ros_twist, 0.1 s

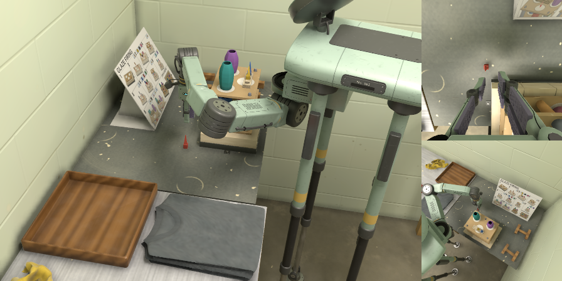R 592 47 138, 0 -1 -100, 26 -96 1, 25. Base. Camera -119 1433 1158, 33 -74 -59, -91 -42 3

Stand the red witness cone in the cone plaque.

twist: {linear: {x: 0.001, y: 0.047, z: -0.104}, angular: {x: 0.00, y: 0.00, z: 0.00}}
gripper: {position: 0.025}
cmd_vel: {linear: {x: 0.000, y: 0.000}, angular: {z: 0.00}}
